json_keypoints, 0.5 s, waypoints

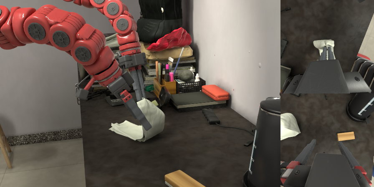R 557 -438 156, 50 7 -86, 14 -99 0, 79. L 600 -213 147, 12 -29 -95, -92 -39 0, 3. Camera 415 -1273 474, 16 95 -28, 98 -18 -5
{"right": {"points": [497.3, -446.6, 259.3, 550.1, -388.7, 155.6, 564.0, -487.1, 155.5]}, "left": {"points": [586.0, -179.0, 261.4, 589.5, -217.8, 147.3, 610.8, -208.6, 147.2]}}

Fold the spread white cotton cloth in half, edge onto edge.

{"right": {"points": [481.8, -426.0, 257.1, 534.6, -371.5, 153.3, 547.1, -463.1, 152.7]}, "left": {"points": [577.3, -165.4, 257.4, 587.7, -202.9, 143.3, 607.8, -194.4, 144.5]}}
